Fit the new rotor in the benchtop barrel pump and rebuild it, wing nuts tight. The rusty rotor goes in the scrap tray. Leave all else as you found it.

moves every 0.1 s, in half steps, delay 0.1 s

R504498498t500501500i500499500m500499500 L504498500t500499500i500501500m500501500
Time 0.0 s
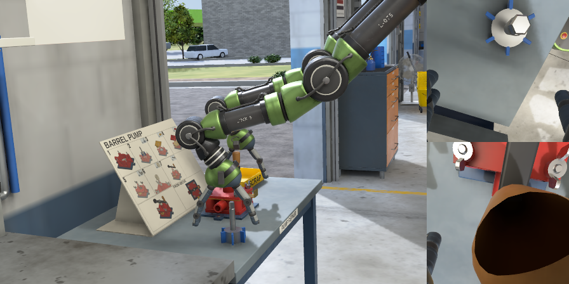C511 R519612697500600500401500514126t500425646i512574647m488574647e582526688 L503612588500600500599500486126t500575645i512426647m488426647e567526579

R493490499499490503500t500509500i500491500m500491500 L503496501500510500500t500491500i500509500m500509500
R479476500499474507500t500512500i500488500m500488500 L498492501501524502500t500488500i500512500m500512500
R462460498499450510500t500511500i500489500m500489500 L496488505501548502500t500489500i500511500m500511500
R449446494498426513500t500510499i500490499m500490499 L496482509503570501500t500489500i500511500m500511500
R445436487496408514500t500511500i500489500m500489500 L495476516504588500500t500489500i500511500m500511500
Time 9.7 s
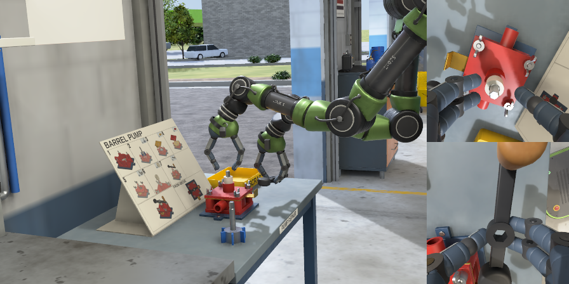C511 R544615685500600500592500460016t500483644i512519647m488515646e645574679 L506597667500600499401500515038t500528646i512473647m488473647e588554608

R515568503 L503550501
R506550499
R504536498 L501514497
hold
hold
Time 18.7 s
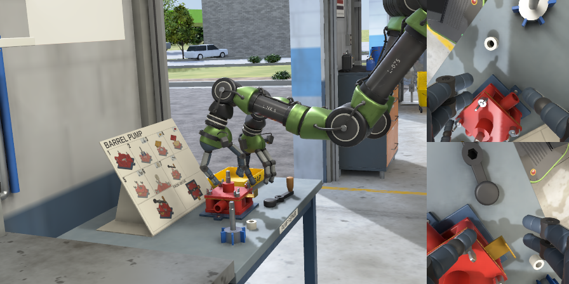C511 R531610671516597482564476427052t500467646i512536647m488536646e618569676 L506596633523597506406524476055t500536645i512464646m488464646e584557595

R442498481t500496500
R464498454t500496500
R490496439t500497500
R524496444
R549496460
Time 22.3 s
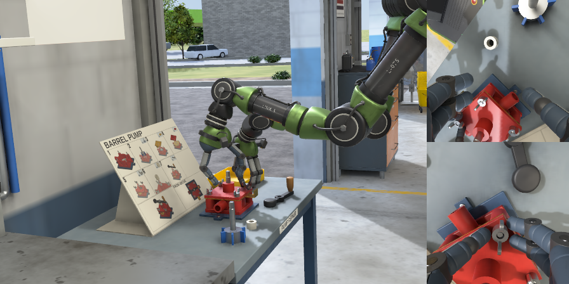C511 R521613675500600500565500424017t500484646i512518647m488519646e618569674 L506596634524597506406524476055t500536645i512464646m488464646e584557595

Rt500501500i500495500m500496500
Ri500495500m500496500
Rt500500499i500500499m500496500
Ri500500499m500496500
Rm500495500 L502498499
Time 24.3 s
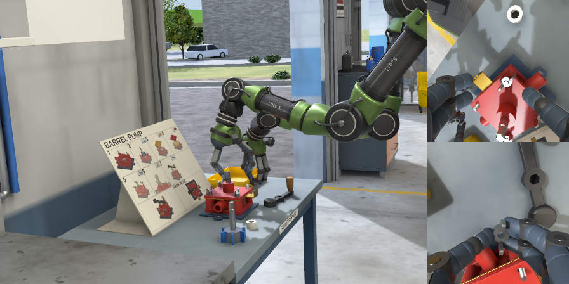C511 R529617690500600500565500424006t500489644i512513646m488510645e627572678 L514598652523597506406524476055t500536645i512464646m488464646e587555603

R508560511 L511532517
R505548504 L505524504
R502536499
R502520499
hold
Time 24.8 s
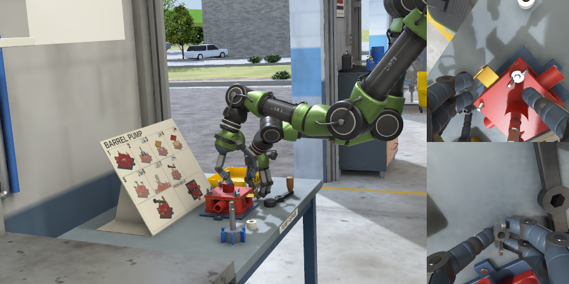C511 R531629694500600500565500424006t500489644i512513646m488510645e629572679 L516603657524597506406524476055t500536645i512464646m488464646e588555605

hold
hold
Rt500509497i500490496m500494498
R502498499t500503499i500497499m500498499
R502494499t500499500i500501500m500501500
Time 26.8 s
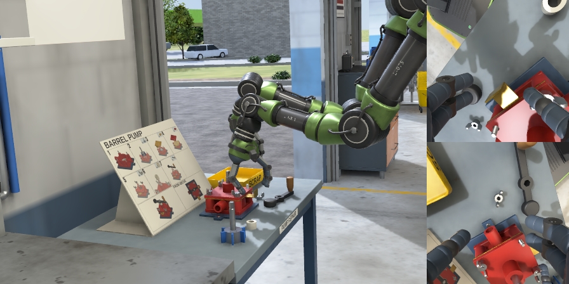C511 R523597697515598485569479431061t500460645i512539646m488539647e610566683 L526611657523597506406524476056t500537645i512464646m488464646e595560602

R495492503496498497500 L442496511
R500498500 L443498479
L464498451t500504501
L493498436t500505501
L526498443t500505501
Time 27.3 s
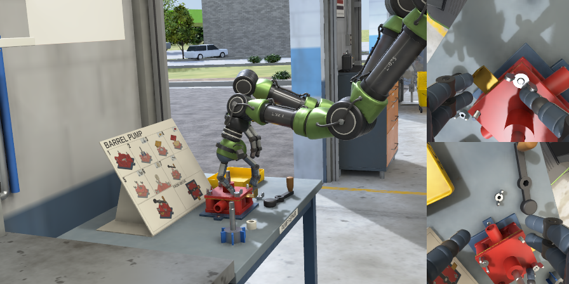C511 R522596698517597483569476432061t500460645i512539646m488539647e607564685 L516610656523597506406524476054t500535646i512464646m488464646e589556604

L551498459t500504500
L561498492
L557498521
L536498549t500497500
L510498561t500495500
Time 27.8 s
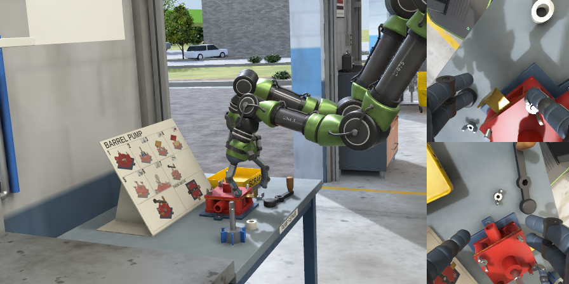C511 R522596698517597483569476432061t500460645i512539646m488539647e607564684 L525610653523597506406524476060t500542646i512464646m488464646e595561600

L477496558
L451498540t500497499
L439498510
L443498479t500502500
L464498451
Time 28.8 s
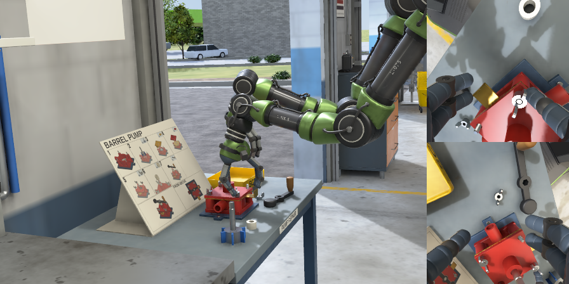C511 R522596698517597483569476432061t500460645i512539646m488539647e607564684 L522610652523597506406524476060t500541645i512464646m488464646e594560600

L536498549t500497500
L507498560t500495500
L476498556t500495500
L451498540t500497500
L442498511
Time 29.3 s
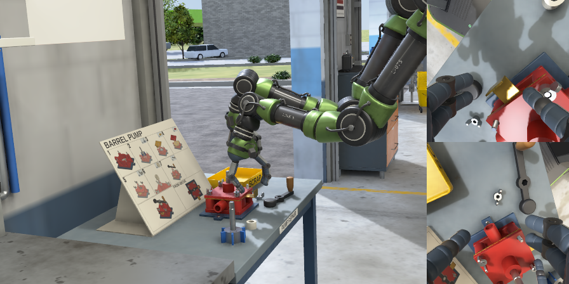C511 R523596698517597483569476432061t500460645i512539646m488539647e606564684 L523610660523597506406524475053t500534645i512464646m488464646e592557605

L444498480
L463498456t500504500
L488498448
L508496452t500504500
L519496464t500504500
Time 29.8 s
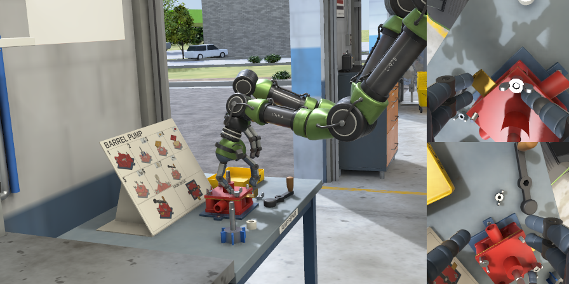C511 R522596698517597483569476432061t500460645i512539646m488539647e607564685 L516610656523597506406524476054t500536645i512464646m488464646e588556604

L518496479t500503500
Lt500501500
L504498495t500499500
Lt500498500
hold
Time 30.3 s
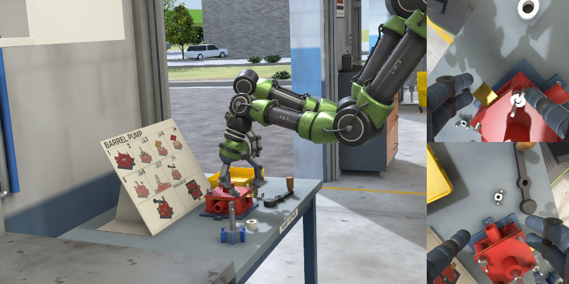C511 R522596698517597483569476432061t500460645i512539646m488539647e607564684 L519609652523597506406524476057t500538645i512464646m488464646e591559601

hold
hold
hold
hold
hold
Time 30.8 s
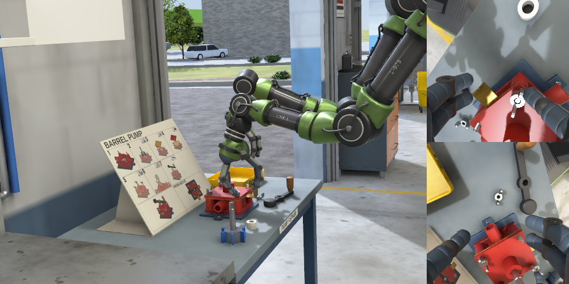C511 R522596698517597483569476432061t500460645i512539646m488539647e607564684 L519609652523597506406524476056t500537645i512464646m488464646e591559601

hold
R503498496 L486504503499500503500t500495500i500505500m500505500
L472508506498500505500
L463512511497500515500t500495500i500505500
L466514509494500523500t500495500i500505500m500504500
L480514509491500534500t500495500i500505500m500505500
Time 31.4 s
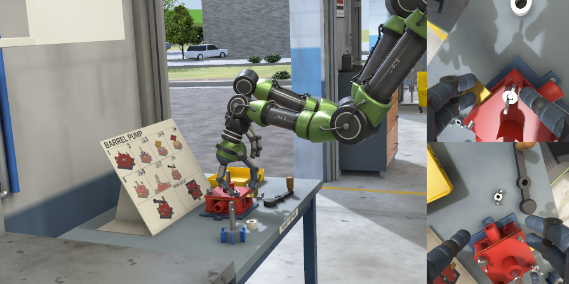C511 R522596698517597483569476432061t500460645i512539646m488539647e607564684 L514611653520598505405520476046t500532645i512469646m488469646e589557603

L493514504491500539500t500495500i500505500
L503508501492500532500t500495500i500505500m500504500
Lt500495500i500505500m500504500
L504500498t500495500i500505500m500504500
Lt500496500i500505500m500504500
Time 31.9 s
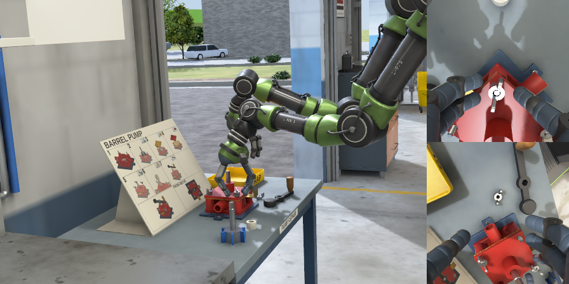C511 R523596698517597483569476432061t500460645i512539646m488539647e607565684 L512613654500600500403500475032t500525645i512476646m488475646e595560602

Lt500496500i500505500m500504500
Lt500496500i500505500m500504500
R502498499 Lt500496500i500505500m500504500
Lt500496500i500505500m500504500
Lt500496500i500505500m500504500
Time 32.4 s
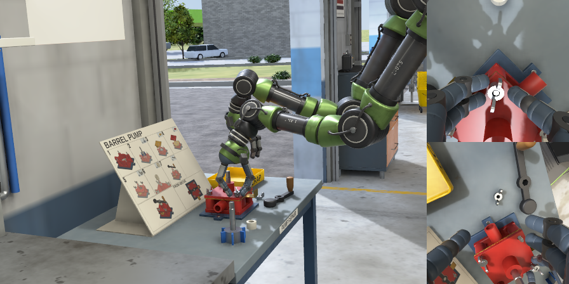C511 R522596698517597483569476432061t500460645i512539646m488539647e607564684 L512613654500600500403500475021t500519645i512483646m488480646e595560602

Lt500496500i500505500m500504500
Lt500496500i500505500m500504500
Lt500495500i500505500m500504500
Lt500501500i500500499m500504500
Lt500499499i500502499m500499500
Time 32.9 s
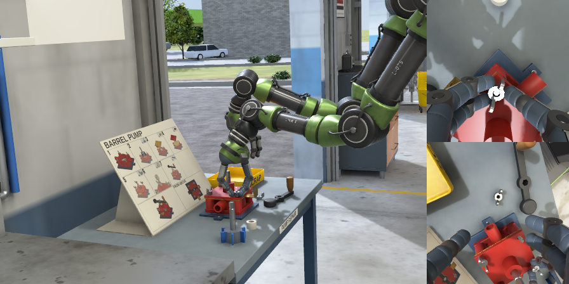C511 R522596698517597483569476432061t500460645i512539646m488539647e607564684 L512613654500600500403500475010t500514646i512488647m488485646e595560602

L502498499t500493497i500506497m500503498
L502496499t500487495i500510497m500507497
L502492499t500485493i500512495m500511496
L502486499t500486494
L502480499i500512495
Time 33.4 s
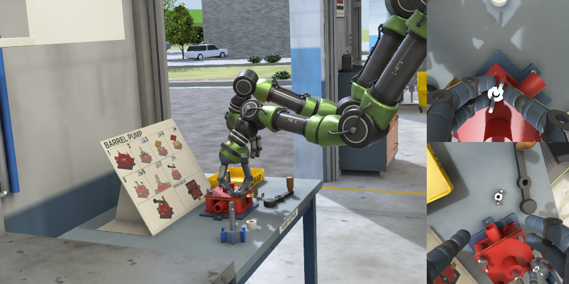C511 R522596698517597483569476432061t500460645i512539646m488539647e607564684 L512613654500600500403500475008t500513645i512489646m488487646e595560602

R502498495500498500500 L501474497
R493500479500484500500 L497472486
R482500455500468500500 L492474468
R470506428500456500500 L482494442t500490496i500509497m500509497
R461510407500450500500 L473518421t500493497i500507497m500507497
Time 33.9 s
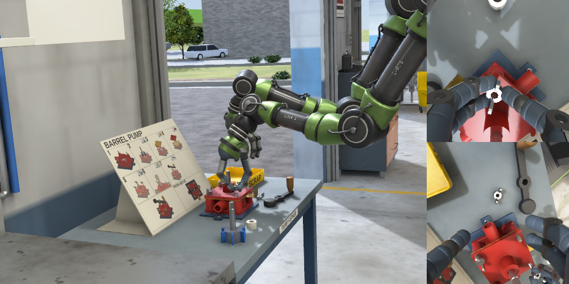C511 R522596696518597484573476436061t500460645i512539646m488539647e606564684 L512609653500600500403500475006t500511644i512491646m488487646e595560601

R462520409501448502500 L470546411
R470528423500450500500 L472564415i500507497
R483532452500462500500 L478572430t500492497
R493532474 L484572449
R500524491 L491566471
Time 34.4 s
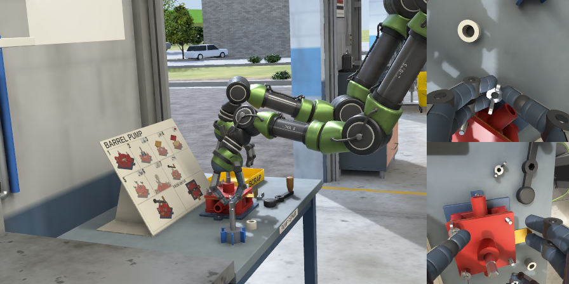C511 R515600681523597491590475463061t500460645i512539646m488539647e602562679 L506617638500600500403500475006t500512644i512491646m488487646e595563594

L499562485
R502506499 L502550495
L503536496
L501520497i500505498m500508497
hold
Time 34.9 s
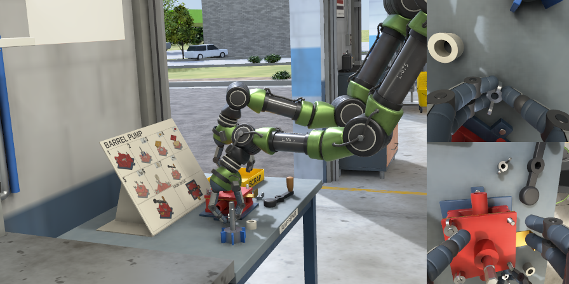C511 R515603680523597492591475467061t500460645i512539646m488539647e603563679 L505628634500600500403500475006t500512644i512492646m488486646e595563593

L502502499
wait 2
Lt500491497m500509497
Lt500489496i500506498m500511496
R500498500 Lt500488495i500508497m500512496
hold
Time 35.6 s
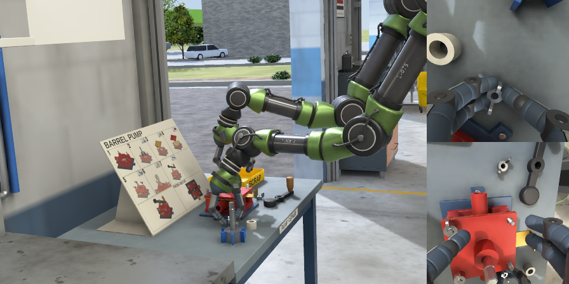C511 R515603680523597492591475467061t500460645i512539646m488539647e603563679 L505629634500600500403500475005t500512644i512492646m488486646e595563593

Lm500512495
hold
hold
R503514501501500502500 L502498499t500494498i500504499m500506498
R503530501 Lt500500501i500501500m500500501
R505540504 L502494499t500502500i500499500m500499500
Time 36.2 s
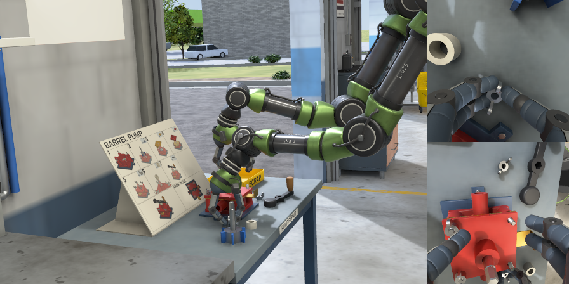C511 R514604680523597492591476467061t500460645i512539646m488539647e602562679 L505629634500600500403500475005t500511644i512492646m488486646e595563593

R502538508 L502490499t500503500i500497500m500497500
R499526519 L502480499t500503499i500496499m500496499
R489514526 L502468499t500508500i500488500m500492500
R475504529 L502462499t500516500i500480500m500484500
R458502527 L502458499t500523501i500474501m500477501
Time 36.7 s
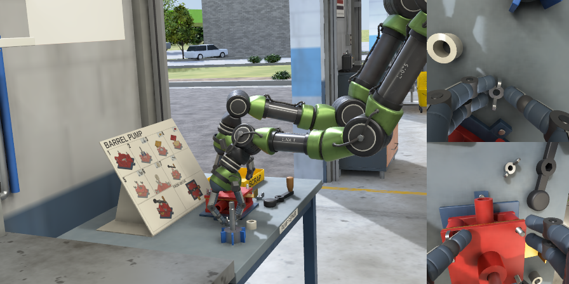C511 R514610682523597492591476467059t500462645i512539646m488539647e603563679 L505627634500600500403500475015t500517645i512487646m488481646e595563593

R446500506t500496501 L498450501501506493500t500522501i500476501m500479501
R447500481t500495501 L495440503501510486500m500488500
R465498455t500495501 L487416505503516480500
R491496441t500496500 L481398506504518478500
R523496442 L473386508505518479500m500499500
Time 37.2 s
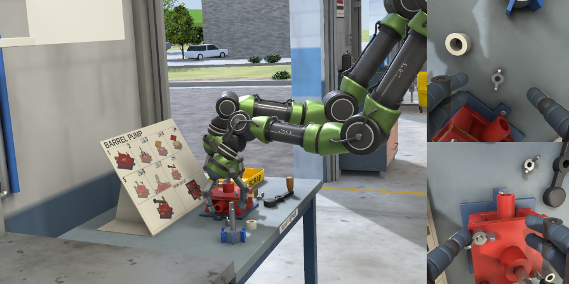C511 R506611683523597492591476467061t500460646i512539646m488539647e595558680 L504617635505600500402505479068t500543646i512458647m488458647e593562593

R548496458 L469388510504518478500
R561498487t500502500 L467408511504518478500
R561498517 L471432513504518478500
R543498542t500505500 L480460509
R519500560t500506500 Lt500501500
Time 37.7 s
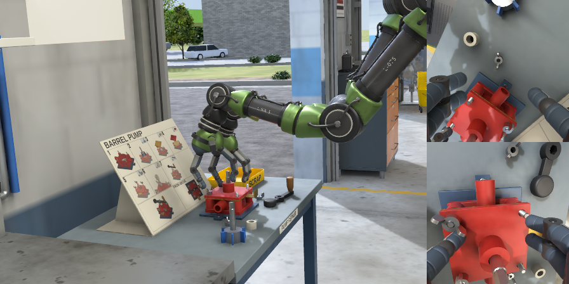C511 R512610676522597492591477467066t500455646i512539646m488539647e602562677 L498598637520598501402520491069t500543646i512457647m488457647e580553597

R488498561
R463498549t500502500
R446500522
R442500493t500496500
R455498463t500495500
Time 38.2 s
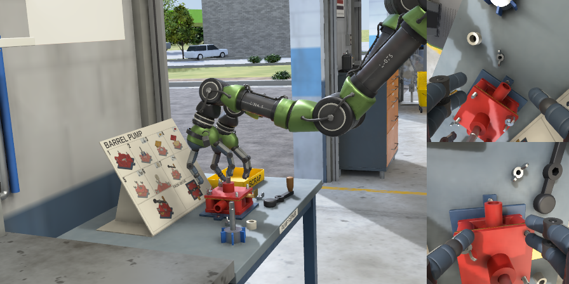C511 R510610685523597492591476467057t500464645i512539646m488539647e598560680 L497595638524597501403524494070t500544646i512457647m488457647e577551598

R480496442t500495500
R512496439t500496500
R540496449
R557498476
R563498507
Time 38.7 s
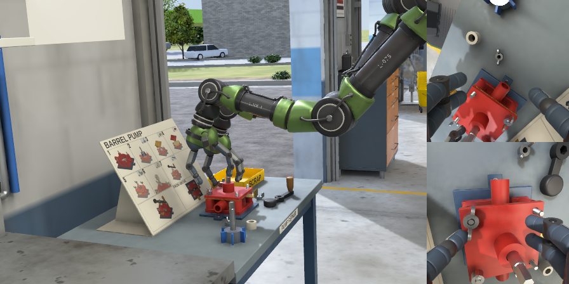C511 R507610677522597492591476467065t500457645i512539646m488539647e597559677 L497596637524597501403524494070t500544646i512457647m488457647e577551598

R549498535t500503500
R529498555t500505500
R497500563
R470500555 L501498502
R449500532
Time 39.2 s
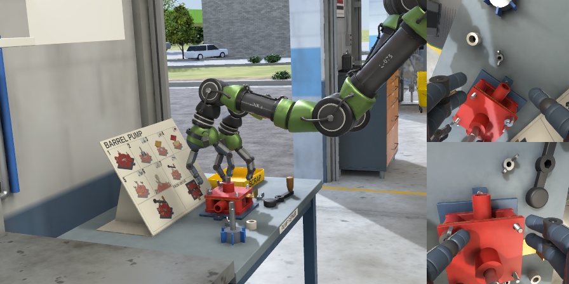C511 R514610682522597492592476468059t500462645i512539646m488539647e603563680 L497596637524597501403524494070t500544646i512457647m488457647e577551598

R440500503t500497501
R450498470t500496501
R469498446t500496501
R503496439t500497500
R530496443t500497500
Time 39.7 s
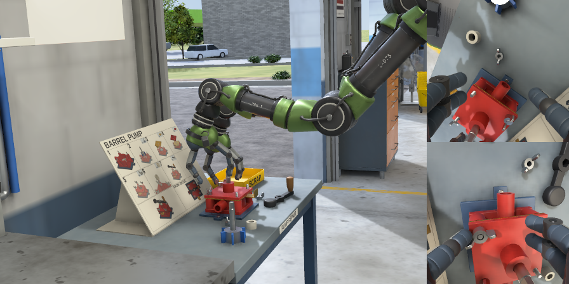C511 R505610681523597492591476466061t500460646i512539646m488539647e595558679 L497596638524597501403524494070t500544646i512457647m488457647e577551598

R554496469
R563496495t500501500
R554498528t500503500
R537500548t500505499
R508500561t500505499
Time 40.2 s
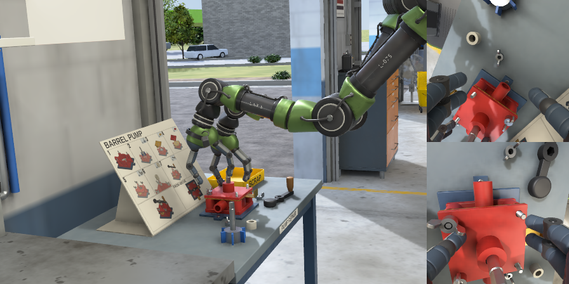C511 R513609677522597492592477467065t500457646i512539646m488539647e604563678 L497596637524597501403524494070t500544646i512457647m488457647e577551598

R479498559
R456500540t500501500
R443498512t500499500
R449498482
R467496463
